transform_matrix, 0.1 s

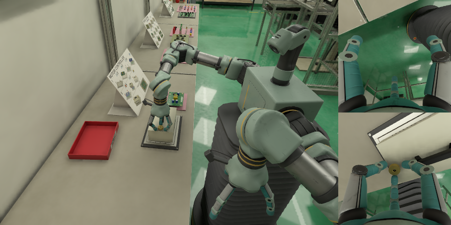R 478 -120 110, 0 0 -100, -91 -42 0, 38, tips 0 -27 146, 24 13 147, -24 13 147. L 299 397 311, 0 0 -100, 0 -100 0, 142, tips 0 82 147, 71 -41 147, -71 -41 147. Base. Camera 504 694 823, -7 -79 -61, -100 7 1
right matrix: 0.421 -0.907 -0.001 0.478 -0.907 -0.421 -0.004 -0.120 0.003 0.002 -1.000 0.110; gripper: 0.038; thumb: 0.000 -0.027 0.146; index: 0.024 0.013 0.147; middle: -0.024 0.013 0.147
left matrix: 1.000 0.000 -0.002 0.299 0.000 -1.000 -0.002 0.397 -0.002 0.002 -1.000 0.311; gripper: 0.142; thumb: 0.000 0.082 0.147; index: 0.071 -0.041 0.147; middle: -0.071 -0.041 0.147
base: 0.000 0.000 0.000

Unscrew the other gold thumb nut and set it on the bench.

right matrix: -0.175 -0.985 0.002 0.478 -0.985 0.175 -0.002 -0.120 0.002 -0.003 -1.000 0.110; index: 0.023 0.013 0.147
left matrix: 1.000 0.000 -0.003 0.299 0.000 -1.000 -0.002 0.397 -0.003 0.002 -1.000 0.311
